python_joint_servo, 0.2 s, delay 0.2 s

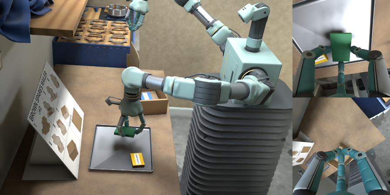R joints 128 36 -98 80 -111 119 -8, 553 -229 1160, 26 6 -96, -95 -19 -26, 0, tips 0 -6 146, 7 5 147, -7 5 147. L joints 113 40 -118 83 -100 96 -66, 560 286 925, 0 0 -100, 27 -96 0, 50, tips 0 34 147, 30 -18 146, -26 -15 145. Torso joints 272. Base. Camera 618 1448 1787, -8 -85 -52, -100 5 8
right.servo_j([2.235, 0.635, -1.719, 1.393, -1.929, 2.068, -0.132])
right.gripper.move(0.000)
right.move_thumb(0.000, -0.006, 0.146)
right.move_index(0.007, 0.005, 0.147)
right.move_middle(-0.007, 0.005, 0.147)
left.servo_j([1.978, 0.698, -2.059, 1.454, -1.739, 1.672, -1.148])
left.gripper.move(0.050)
left.move_thumb(0.000, 0.034, 0.147)
left.move_index(0.030, -0.018, 0.146)
left.move_middle(-0.026, -0.015, 0.145)
torso.move(0.272)
base.move(0.000, 0.000, 0.000)

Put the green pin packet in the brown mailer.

right.move_thumb(0.000, -0.004, 0.145)
right.move_index(0.003, 0.003, 0.145)
right.move_middle(-0.003, 0.002, 0.145)
left.servo_j([2.067, 0.722, -2.003, 1.665, -1.753, 1.752, -0.532])
left.gripper.move(0.035)
left.move_thumb(0.000, 0.025, 0.144)
left.move_index(0.021, -0.007, 0.142)
left.move_middle(-0.019, -0.011, 0.143)
